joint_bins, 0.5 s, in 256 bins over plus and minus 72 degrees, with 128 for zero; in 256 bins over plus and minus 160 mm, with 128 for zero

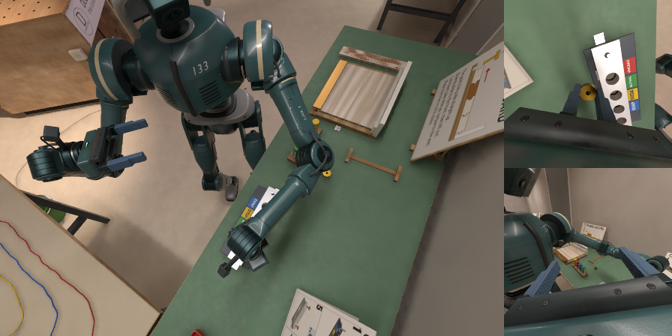R joints 41 22 -8 120 -59 84 -41, 321 -63 1249, -30 95 -7, 92 31 25, 110. L joints 60 26 -56 79 -121 104 -20, 535 169 926, 0 1 -100, -88 -48 0, 27. Torso joints 435. Base. Camera 597 253 1663, -42 -12 -90, -1 99 -13

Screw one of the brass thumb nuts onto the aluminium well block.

128 128 128 128 128 128 128 255 136 113 122 114 128 127 119 37 128 128 128 128
